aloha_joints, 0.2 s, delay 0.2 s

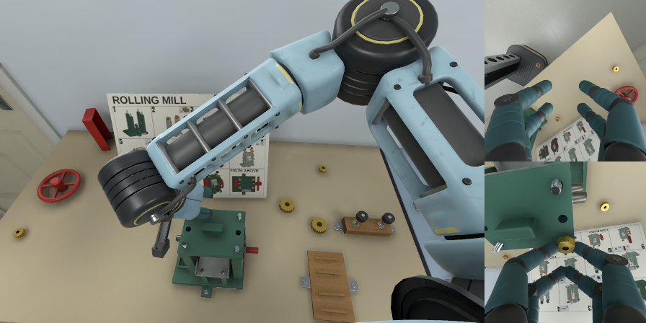R joints 107 5 -107 113 -99 87 -136, 384 11 1053, 39 -19 -90, 45 89 0, 16, tips 19 -15 129, 19 17 131, -19 5 127, -19 -4 127. L joints 99 99 -84 126 -82 103 58, 333 400 1130, 0 0 -100, 87 50 0, 35, tips 18 26 131, 19 -25 131, -19 -26 131, -19 26 131. Torso joints 791. Base. Camera 125 -19 1485, 60 -17 -78, -28 -96 0
[1.734, 1.719, -1.470, 2.193, -1.438, 1.801, 1.009, 0.31, 0.018, 0.026, 0.131, 0.019, -0.025, 0.131, -0.019, -0.026, 0.131, -0.019, 0.026, 0.131, 1.869, 0.092, -1.865, 1.973, -1.731, 1.518, -2.374, 0.14, 0.019, -0.015, 0.129, 0.019, 0.017, 0.131, -0.019, 0.005, 0.127, -0.019, -0.004, 0.127, 0.791, 0.000, 0.000, 0.000]

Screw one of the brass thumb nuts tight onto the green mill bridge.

[1.732, 1.717, -1.472, 2.190, -1.438, 1.799, 1.008, 0.32, 0.019, 0.026, 0.131, 0.019, -0.026, 0.131, -0.019, -0.027, 0.131, -0.019, 0.027, 0.131, 1.772, -0.046, -1.835, 1.565, -1.363, 1.754, -1.577, 0.01, 0.019, 0.017, 0.109, 0.019, -0.031, 0.091, -0.019, -0.031, 0.094, -0.019, 0.031, 0.094, 0.791, 0.000, 0.000, 0.000]
